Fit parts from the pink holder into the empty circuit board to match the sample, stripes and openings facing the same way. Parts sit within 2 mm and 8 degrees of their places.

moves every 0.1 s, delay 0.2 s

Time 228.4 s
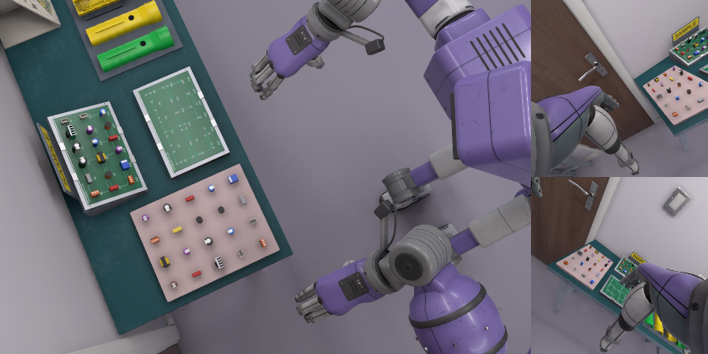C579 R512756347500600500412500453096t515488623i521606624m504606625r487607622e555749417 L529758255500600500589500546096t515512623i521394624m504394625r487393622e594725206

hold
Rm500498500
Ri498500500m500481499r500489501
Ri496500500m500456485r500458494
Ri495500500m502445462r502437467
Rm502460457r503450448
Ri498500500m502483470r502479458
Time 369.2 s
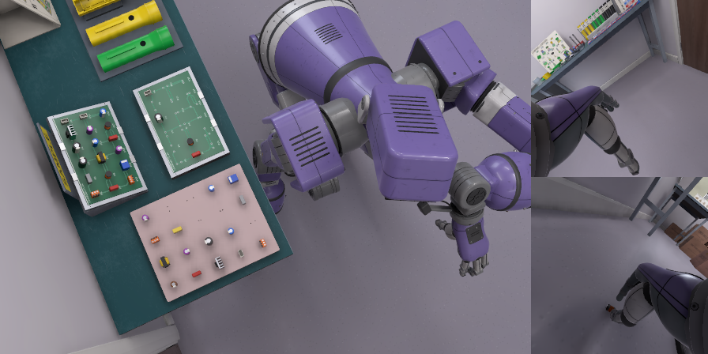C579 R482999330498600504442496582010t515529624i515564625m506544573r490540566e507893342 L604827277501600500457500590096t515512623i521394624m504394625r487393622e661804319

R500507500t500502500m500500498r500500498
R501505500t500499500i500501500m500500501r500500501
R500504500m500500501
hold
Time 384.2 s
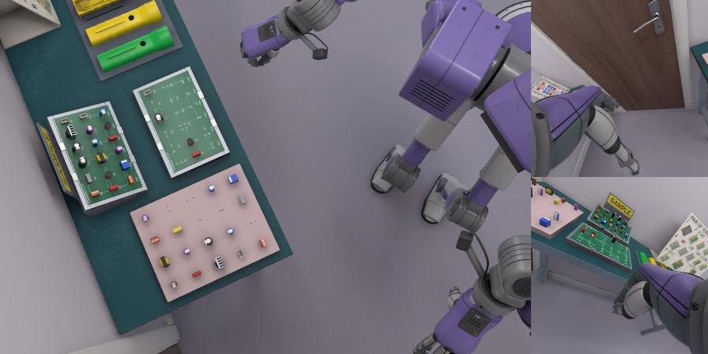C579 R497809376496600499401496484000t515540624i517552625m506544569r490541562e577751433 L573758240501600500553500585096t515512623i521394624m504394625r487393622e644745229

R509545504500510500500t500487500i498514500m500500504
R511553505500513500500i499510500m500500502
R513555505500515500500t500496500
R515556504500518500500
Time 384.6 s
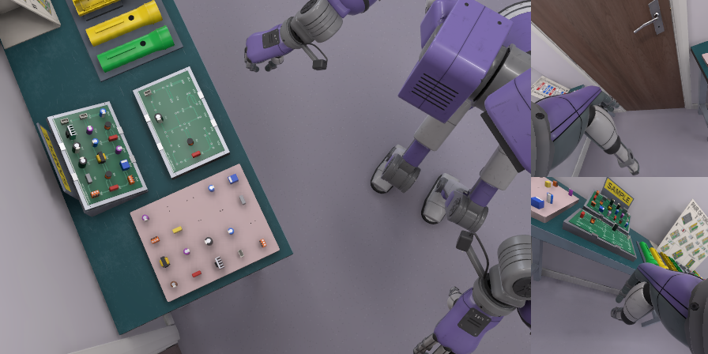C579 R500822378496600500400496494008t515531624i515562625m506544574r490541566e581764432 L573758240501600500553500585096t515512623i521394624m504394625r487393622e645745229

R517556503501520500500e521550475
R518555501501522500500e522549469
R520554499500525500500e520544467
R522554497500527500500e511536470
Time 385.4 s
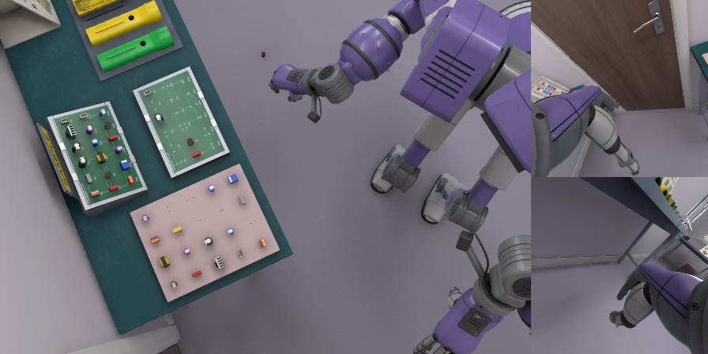C579 R515868378496600502417496555014t515526624i515567625m506544574r490541566e594800411 L573758240501600500553500585096t515512623i521394624m504394625r487393622e645745229

R520544498500527500500e486519479
R520542499500526499500e487518478
R519540499500527499500e488517476
R519537499500526500500e488515475
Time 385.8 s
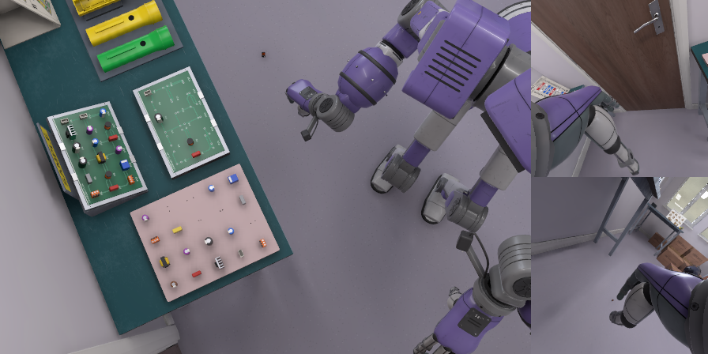C579 R524888377497600504445495583014t515526624i515567625m506544574r490541566e589809402 L573758240501600500553500585096t515512623i521394624m504394625r487393622e645745229

R517534499500524500500e489513476
R514528500500521500500e491511480
R511521499500516499500e490507486
R507511500500510499500e492503493
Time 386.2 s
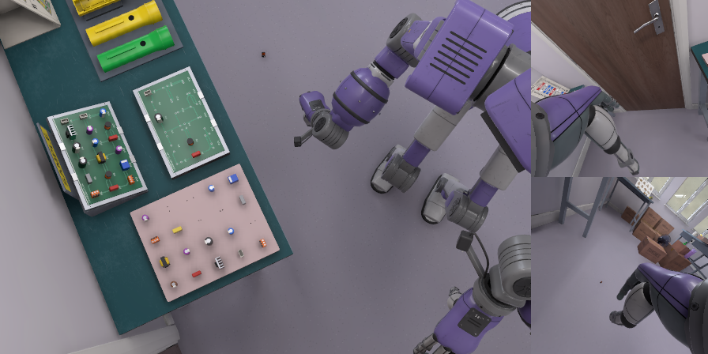C579 R532904377499600504479495598014t515526624i515567625m506544574r490541566e584816392 L573757240501600500553500585096t515512623i521394624m504394625r487393622e645745229

R502503500
hold
hold
hold
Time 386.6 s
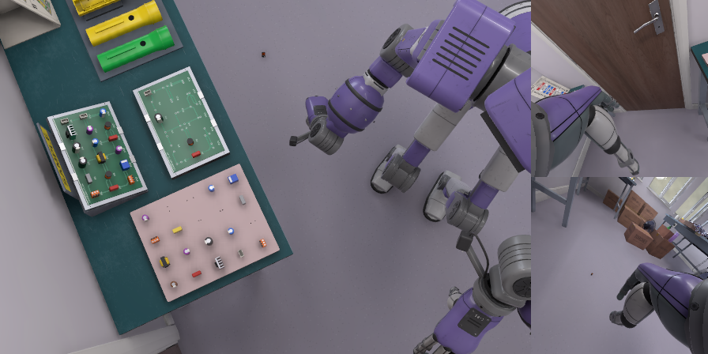C579 R535910377500600505495495600014t515526624i515567625m506544574r490541566e581818388 L573758240501600500553500585096t515512623i521394624m504394625r487393622e645745229

B498499501
B495496502
B490492504
B485488506
B479485508
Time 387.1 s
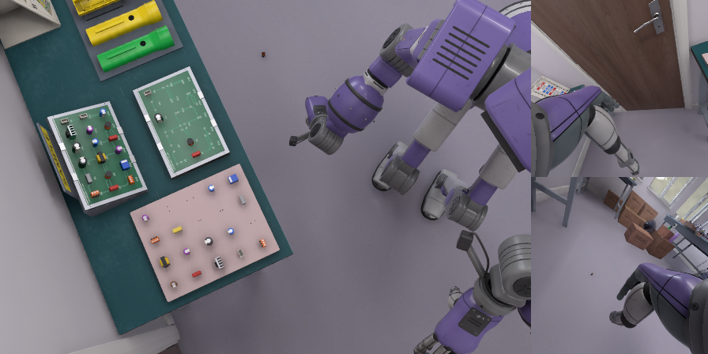C579 R535910377500600505495495600014t515526624i515567625m506544574r490541566e581818389 L573758240501600500553500585096t515512623i521394624m504394625r487393622e645745230

B475482509
B470478511
B466475513
B462472515
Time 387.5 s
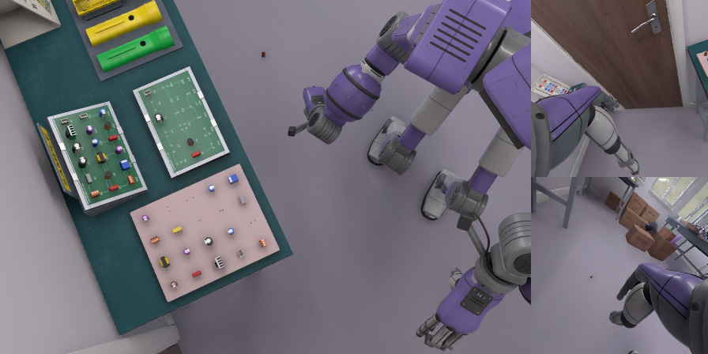C579 R534910385500600505493495600014t515526624i515567625m506544574r490541566e580818397 L575758249501600500551500586096t515512623i521394624m504394625r487393622e647745240

B460470516
B456467517
B454465518
B451463519
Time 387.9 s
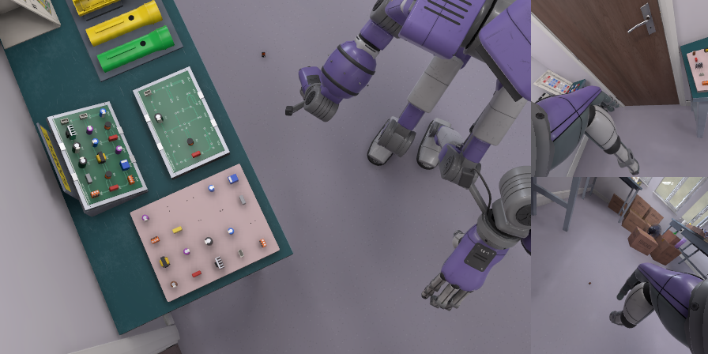C579 R530910400500600505488495599014t515526624i515567625m506544574r490541566e576818414 L577758266501600500547500588096t515512623i521394624m504394625r487393622e649745260

B450462520
B448460521
B446459521
B445458521
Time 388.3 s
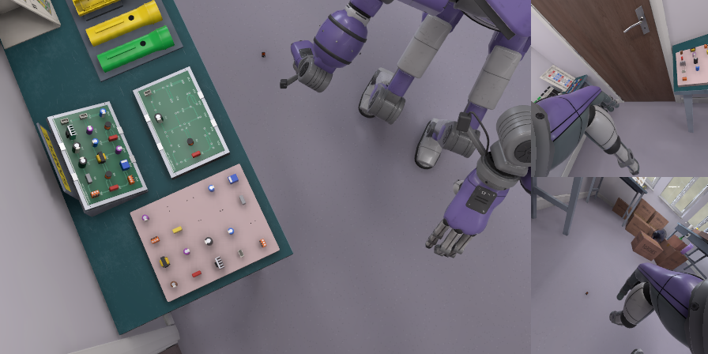C579 R525910420500600504483496598014t515526624i515567625m506544574r490541566e570818436 L579758288501600500543500591096t515512623i521394624m504394625r487393622e652745286

B445459521
B445458522
B447460521
B448460520
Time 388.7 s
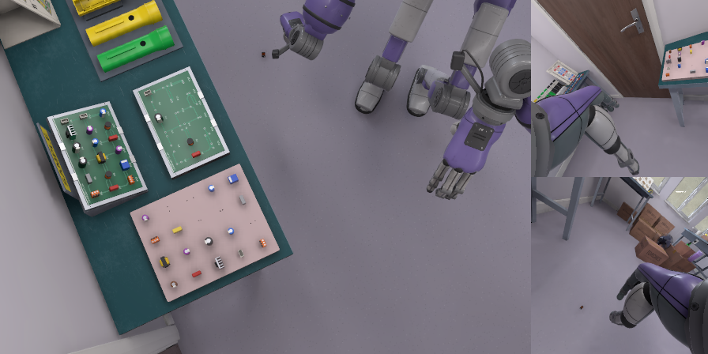C579 R518910441500600504477496597014t515526624i515567625m506544574r490541566e561818461 L580758313501600500537500593096t515512623i521394624m504394625r487393622e652745316

B449461520
B451463519
B453465518
B457468517
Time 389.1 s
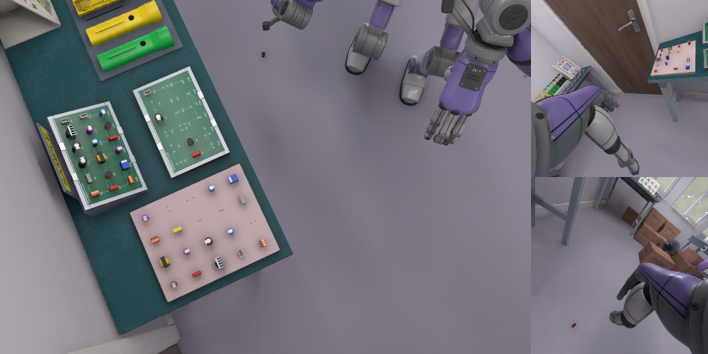C579 R509910462499600504471496596014t515526624i515567625m506544574r490541566e552818483 L579757338501600500531500595096t515512623i521394624m504394625r487393622e651745344

B460470516
B464473514
B467475513
B472479511
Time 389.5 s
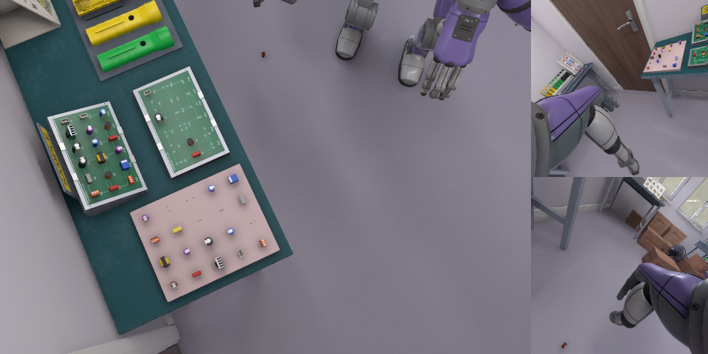C579 R502910478499600504466496594014t515526624i515567625m506544574r490541566e543818502 L578757358501600500526500596096t515512623i521394624m504394625r487393622e649745368

B476483509
B481486507
R500500500 B485489506
B491493504
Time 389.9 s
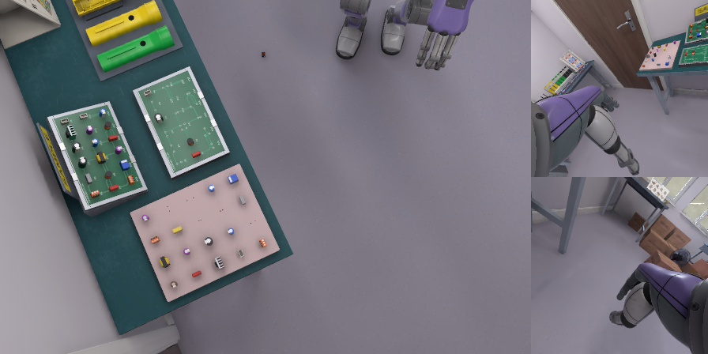C579 R496910489499600504463496593014t515526624i515567625m506544574r490541566e536818514 L576758371501600500523500597096t515512623i521394624m504394625r487393622e647745384

B496497502
hold
hold
hold
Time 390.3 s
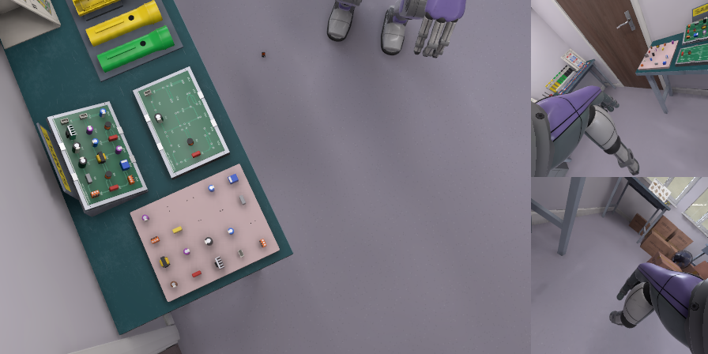C579 R494910493499600504462496592014t515526624i515567625m506544574r490541566e534818518 L575757376501600500522500598096t515512623i521394624m504394625r487393622e646745390

hold
R500501500 L500501500
R500503500e500503500 L500504500e500503499
R500507501e500507500 L500508500e500507499
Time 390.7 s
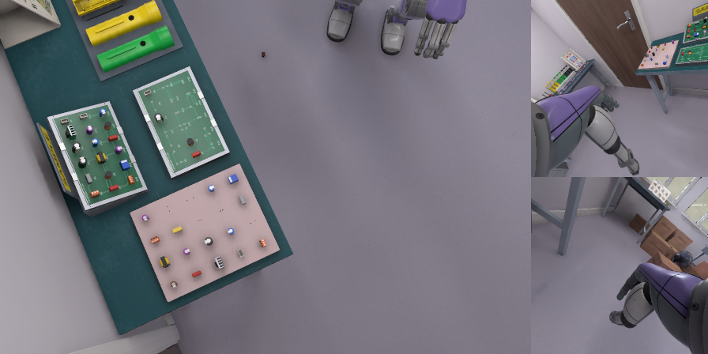C579 R494910493499600504462496592014t515526624i515567625m506544574r490541566e534818518 L575758376501600500522500598096t515512623i521394624m504394625r487393622e646745390

R500512501e500511500 L500512500e500511498
R500516501e500515499 L500517499e500515497
R501520501e500518498 L500521499e501518497
R501524501e500520496 L500524500e501520496
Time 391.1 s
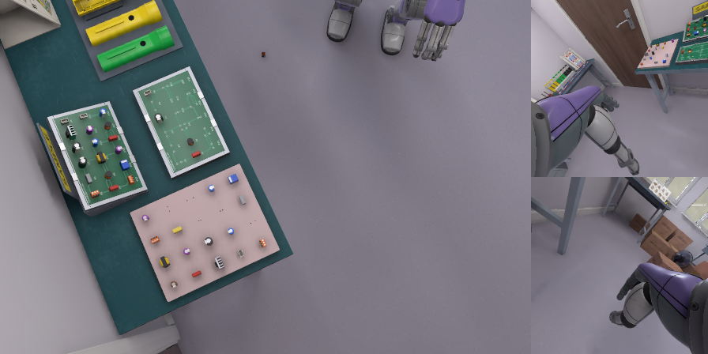C579 R494913493499600504462495592014t515526624i515567625m506544574r490541566e534820518 L575761376501600500522500598096t515512623i521394624m504394625r487393622e647748389

R500525500e499521495 L500525500e501521496
R500523500e499520496 L500524499501500500500e501520496
R500520500501500500500e499519498 L500521499e501518496
R500519500e500519499 L500519500e500517495
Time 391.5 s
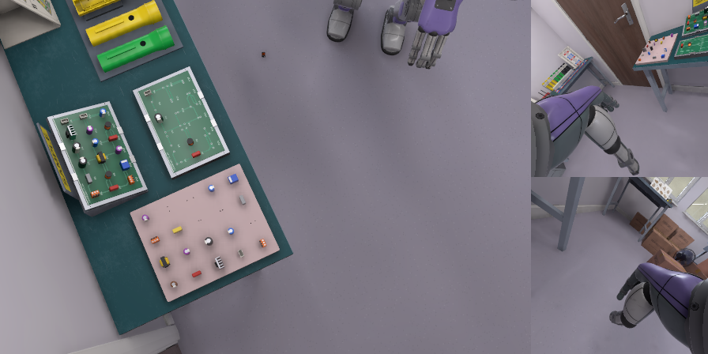C579 R494923493499600505462495592014t515526624i515567625m506544574r490541566e534828517 L575771376501600500522500598096t515512623i521394624m504394625r487393622e647756388

R500520500e500520500 L500521500e500518495
R500522500e500521500 L500522500e500519495
R500522500e500521500 L500522499e500519494
R500523500e500521499 L500523500e500519494
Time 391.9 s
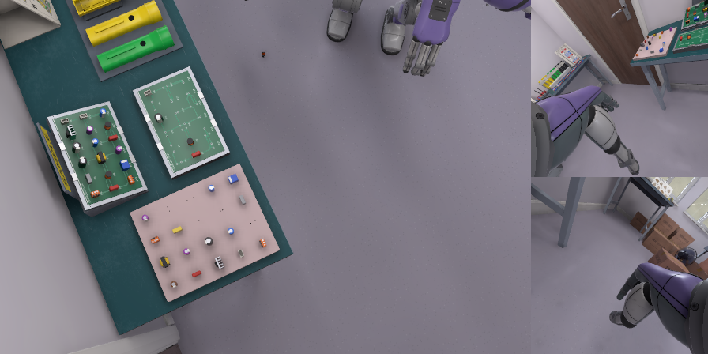C579 R494932493499600505462495592014t515526624i515567625m506544574r490541566e534837516 L575780376501600501522499598096t515512623i521394624m504394625r487393622e647764386

R500522500e500521500 L500522500e500518494
R500521500e500521500 L500521500e500518494
R500522500e500521499 L500523500e500519494
R500522500e500521499 L500522500e500518494
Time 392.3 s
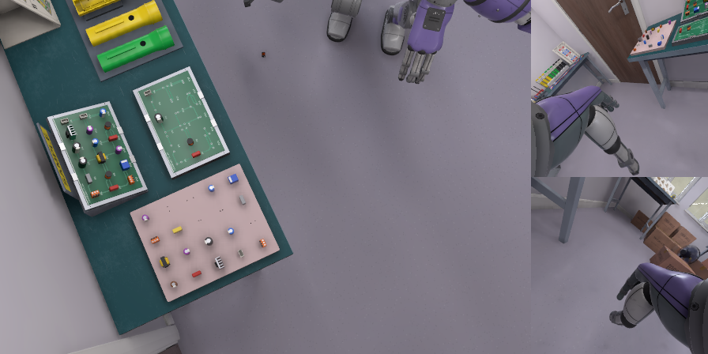C579 R494941493499600505462495592014t515526624i515567625m506544574r490541566e533846516 L575790375501600501522499598096t515512623i521394624m504394625r487393622e648772383

R500520500e500520500 L500520499e499517494
R500521500e500520500 L500521500e499517494
R500521500e500520500 L500520500e499517494
R500520499e500520500 L500520500e499516494
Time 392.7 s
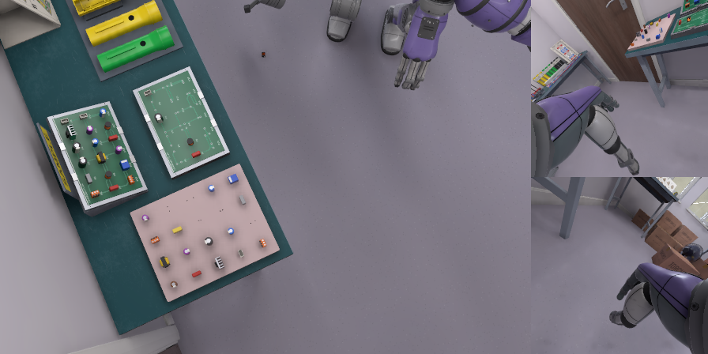C579 R494950493499600505462495592014t515526624i515567625m506544574r490541566e533854515 L575799375501600501522499598096t515512623i521394624m504394625r487393622e648780381

R500520500e500520500 L500520500e499516494
R500521500e500521500 L500521500e499517494
R500522499e500520499 L500520500e499518494
R500521499499500500500e500520498 L500520501e499517494
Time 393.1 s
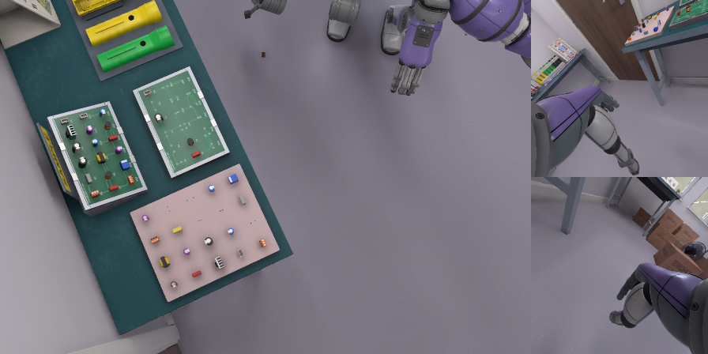C579 R494959493499600505462495592014t515526624i515567625m506544574r490541566e533863515 L575808375501600501522499598096t515512623i521394624m504394625r487393622e647787378

R499521499e500519498 L500520501e499517495
R499520499e500518499 L500519500e499516495
R500520499e500518498 L500519500499500500500e499516495
R500520499e500518498 L500520501e499517495
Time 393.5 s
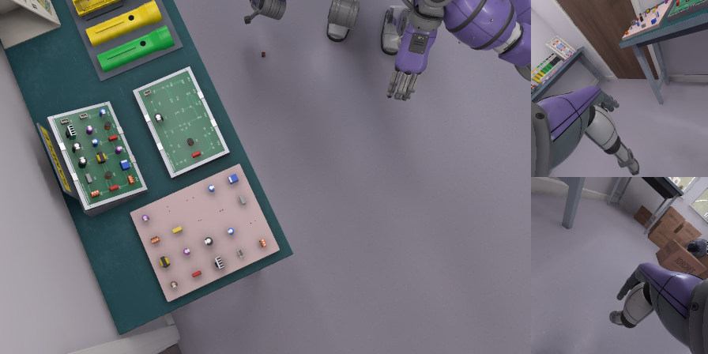C579 R494968493499600505462495592014t515526624i515567625m506544574r490541566e533871515 L575816376501600501522499598096t515512623i521394624m504394625r487393622e647795376

R500518500e500516499 L500517501e499515496
R500514500e500513500 L500513501e499513497
R500510500e500508500 L500509500
R500505500 L500505500
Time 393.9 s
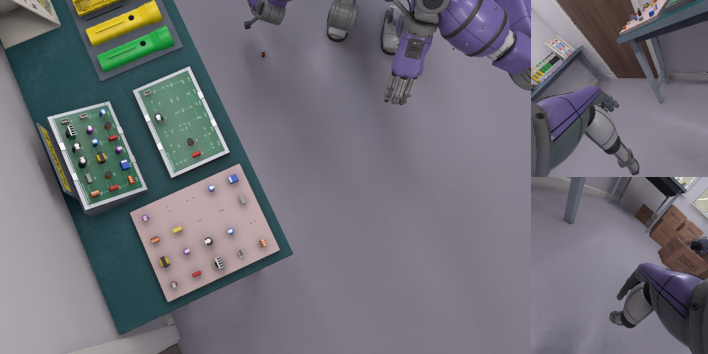C579 R494976493499600505462495592014t515526624i515567625m506544574r490541566e533879514 L575824376501600500522500598096t515512623i521394624m504394625r487393622e647801374

hold
hold
hold
Ri500501500
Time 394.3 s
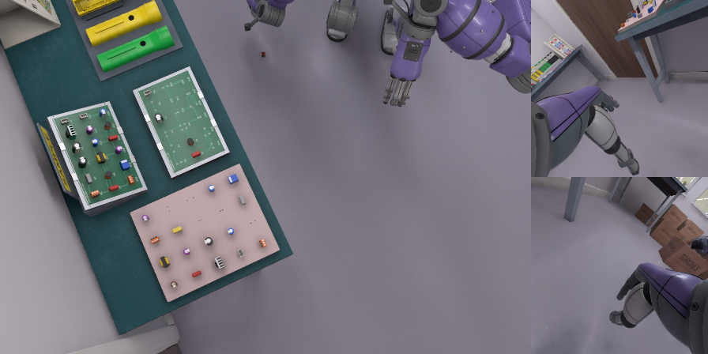C579 R494979493499600505462495592014t515526624i515567625m506544574r490541566e533881513 L575827376501600500522500598096t515512623i521394624m504394625r487393622e646804373

Rt500494501i499508501
Rt500482502i499521502
Rt500470500i500529500
Rt501469498i501528497
Rt500478497i501518497
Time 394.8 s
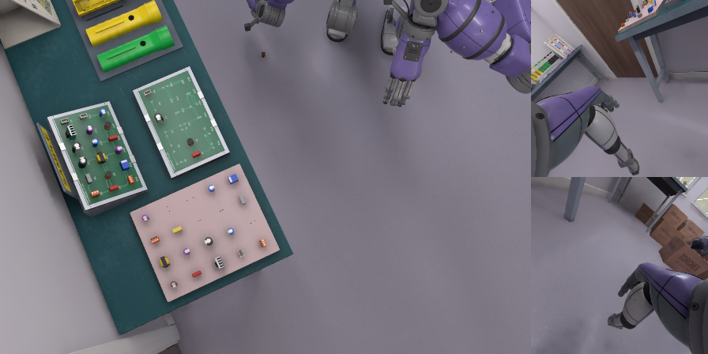C579 R494979493499600505462495592033t515515626i514582627m506544574r490541566e533881513 L575827376501600500522500598096t515512623i521394624m504394625r487393622e646804373

hold
Rt500497499
hold
R500500500499499500500t500503501i500497501
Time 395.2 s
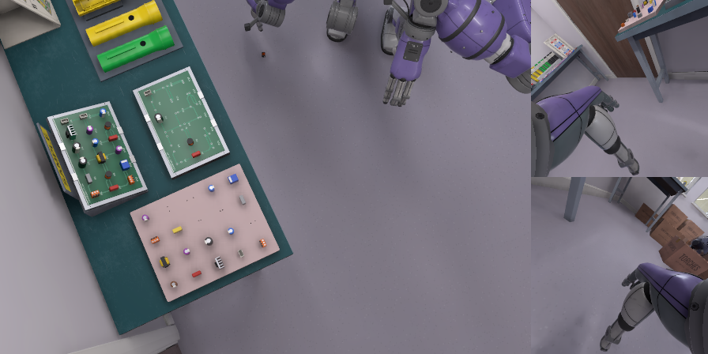C579 R494979493499600505462495592071t515488623i515604624m506544574r490541566e533881513 L575827376501600500522500598096t515512623i521394624m504394625r487393622e646804373

R501500498498496500500t500509501i500491501
R502501496497493500500t500514501i500488500
R502502493498490499500t500513499i500491500
R503502491499487499500t500510494i500496497
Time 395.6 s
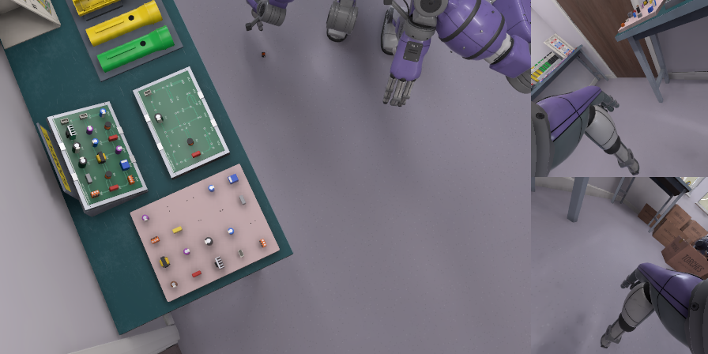C579 R494979492499600503459497591061t515494624i515596627m506544574r490541566e533881514 L575827376501600500522500598096t515512623i521394624m504394625r487393622e646804373

R504503490500485500500t500511488i500494490
R504505490500485500500t501511484i501489482
R504506490500485500500t501510488i501490485
R503507490499484500500t501512494i501490492
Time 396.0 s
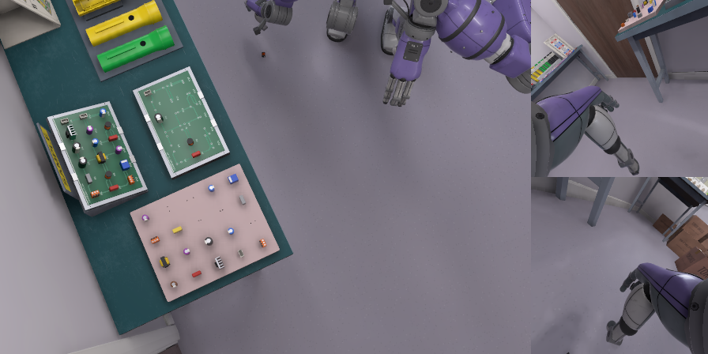C579 R496980488499600502440498580035t516513613i516582616m506544574r490541566e533880515 L575827376501600500522500598096t515512623i521394624m504394625r487393622e646804373

R504508490500484500500t501510498i501490498
R504509490500484500500t500504499i500494499e494501498
R504509490500485500500i501495500e494501497
R503510490500485500500i501496500e495502496
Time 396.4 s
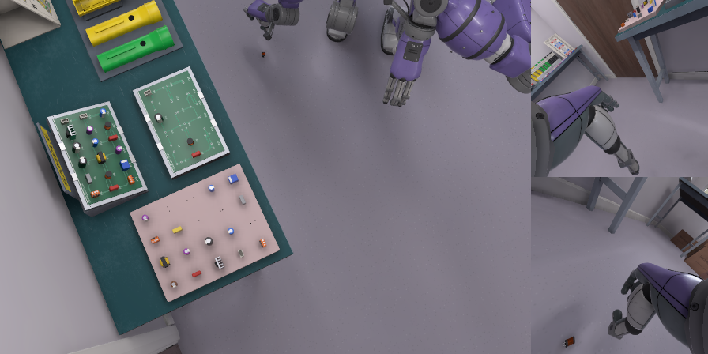C579 R497983484499600501425498566019t517524607i517571608m506544574r490541566e532880515 L575827376501600500522500598096t515512623i521394624m504394625r487393622e646804373

R504511490499485500500e496502495
R504511489499484500500t501503500i500498500
R504511490500485500500t501504500
R503512490500485500500t500501500i500499500
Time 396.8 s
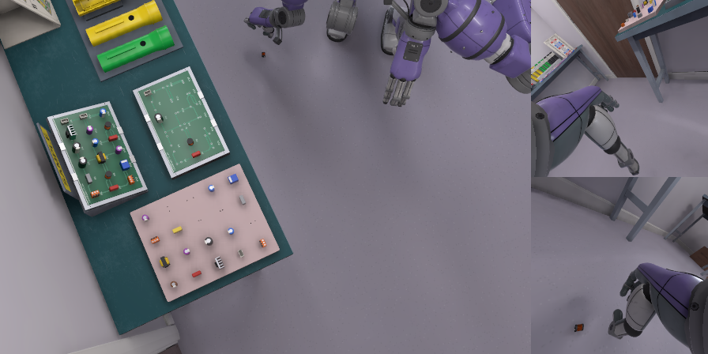C579 R499988480499600500412499548017t517523606i518566608m506544574r490541566e530881513 L575827376501600500522500598096t515512623i521394624m504394625r487393622e646804373

R503513490500485500500i499500500
R504514491500484500500t500500499i500499500
R504516490500484500500t500502499i500498499m500500498r500500498
R504519491500485500500m500500497r500500497
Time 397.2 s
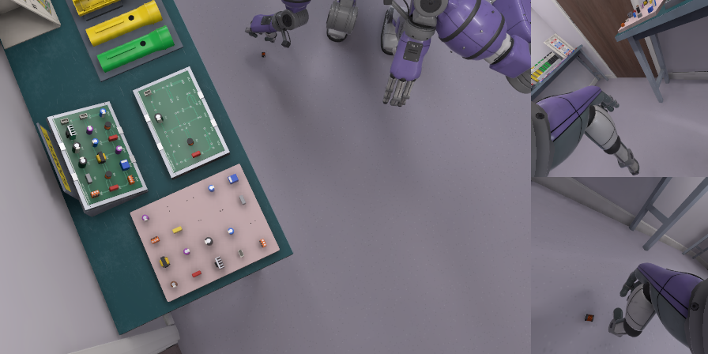C579 R500993475498600501404498526015t517525606i517566608m506544574r490541566e529883510 L575827376501600500522500598096t515512623i521394624m504394625r487393622e646804373

R503522490500485500500t500502501i500501500m500500501r500500501
R503520492500487500500m500500502
R503516493500490500500
R502511495500493499500
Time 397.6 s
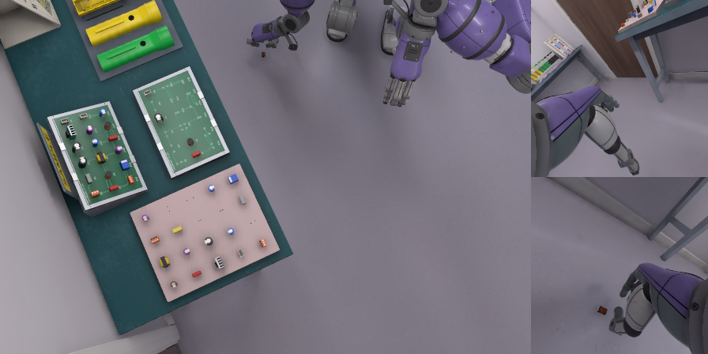C579 R501999471498600500400498504012t517528606i518565607m506544573r490541565e529886503 L575827376501600500522500598096t515512623i521394624m504394625r487393622e646804373

R501506498
R500502500500499500500
hold
hold
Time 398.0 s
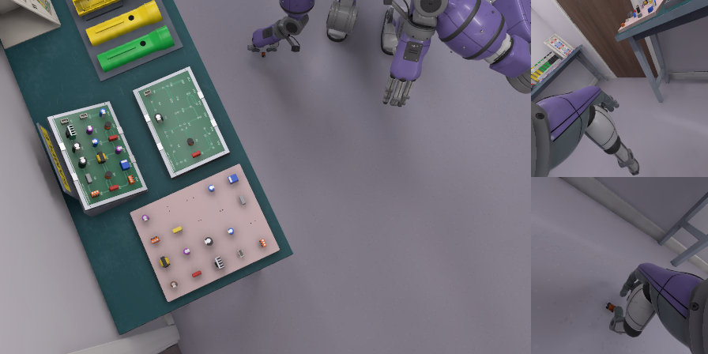C579 R502999470499600500400499495012t517528607i518566608m506544574r490541566e529888498 L575827376501600500522500598096t515512623i521394624m504394625r487393622e646804373

hold
R500503499
R500506498500501500500
R501510497
R502513498
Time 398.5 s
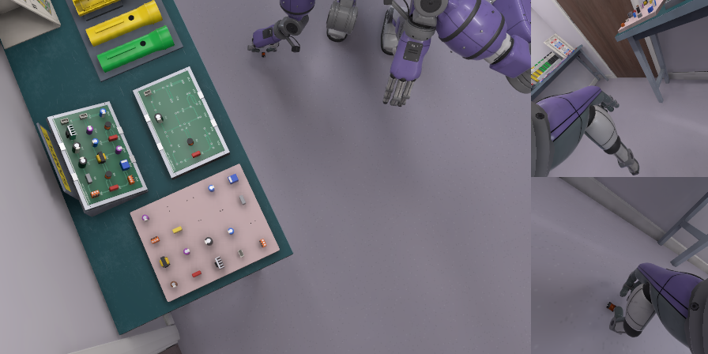C579 R502999469499600500400499496012t517528607i518566608m506544574r490541566e529889497 L575827376501600500522500598096t515512623i521394624m504394625r487393622e646804373

R501513499
R500511500
R500509500
R501507500
